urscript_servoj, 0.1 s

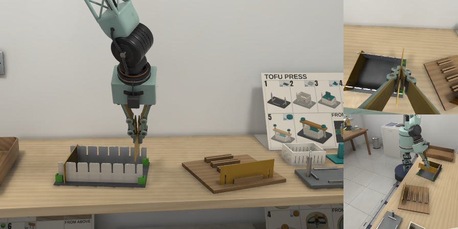R joints 100 48 100 60 29 -111, 12 -897 132, 36 -33 -87, -67 -74 0, 2. Torso joints 227. Base. Camera -1032 -111 553, 72 -64 -26, -66 -75 2
servoj([1.7478, 0.8418, 1.7496, 1.0529, 0.4988, -1.9459])
rq_move(252)
set_torso([0.227])
set_base([0.000, 0.000, 0.0000])

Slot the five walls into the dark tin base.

servoj([1.7480, 0.8522, 1.7496, 1.0699, 0.4939, -1.9654])
rq_move(255)
set_base([0.000, 0.000, -0.0001])
